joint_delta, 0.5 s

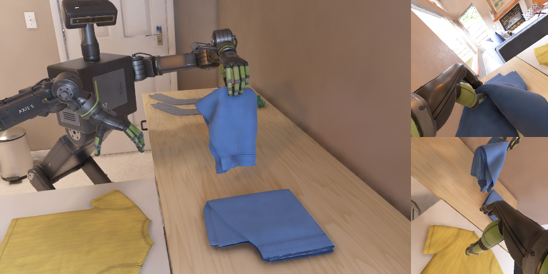R joints 88 80 -65 116 107 -74 -12, 402 -291 984, 1 0 -100, 64 76 0, 96, tips 15 -12 123, 21 106 124, 4 106 125, -13 107 122, -28 104 102. L joints 97 30 -71 82 87 -53 7, 604 17 1096, 28 -31 -91, -62 67 -41, 4, tips 15 -29 124, 21 -49 125, 4 -48 126, -13 -48 122, -27 -49 110. Torso joints 311. Base. Camera 1076 -938 1423, -47 78 -41, 86 51 -2

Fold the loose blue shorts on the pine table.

Rt500500500i500500500m500500499r500500500l501500500 L510580489569482496552496t503465485i498521490m500512494r500501500l500500500 B504504452
